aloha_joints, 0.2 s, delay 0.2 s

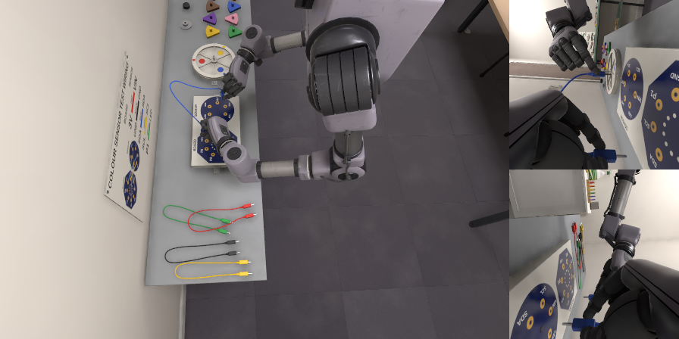R joints -29 11 97 -90 59 23, 296 -105 904, 70 37 -61, -27 93 25, 0, tips 15 37 124, 21 58 126, 5 45 64, -12 43 57, -28 39 52. L joints -25 -1 96 -101 51 28, 350 57 904, 75 -23 -62, 9 96 -25, 0, tips 15 -37 124, 21 -58 126, 5 -44 64, -12 -43 57, -28 -40 52. Torso joints 585. Base. Camera 198 561 1812, -3 -38 -92, -100 -6 6
[-0.440, -0.022, 1.670, -1.771, 0.892, 0.489, 0.00, 0.015, -0.037, 0.124, 0.021, -0.058, 0.126, 0.005, -0.044, 0.064, -0.012, -0.043, 0.057, -0.028, -0.040, 0.052, -0.509, 0.188, 1.691, -1.576, 1.036, 0.394, 0.00, 0.015, 0.037, 0.124, 0.021, 0.058, 0.126, 0.005, 0.045, 0.064, -0.012, 0.043, 0.057, -0.028, 0.039, 0.052, 0.585, 0.000, 0.000, 0.000]

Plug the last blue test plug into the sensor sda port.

[-0.439, -0.034, 1.594, -1.722, 0.880, 0.394, 0.00, 0.017, -0.045, 0.122, 0.020, -0.050, 0.124, 0.005, -0.044, 0.064, -0.012, -0.043, 0.057, -0.028, -0.040, 0.052, -0.500, 0.177, 1.612, -1.548, 1.047, 0.312, 0.00, 0.017, 0.044, 0.122, 0.020, 0.050, 0.123, 0.005, 0.045, 0.064, -0.012, 0.043, 0.057, -0.028, 0.039, 0.052, 0.585, 0.000, 0.000, 0.000]
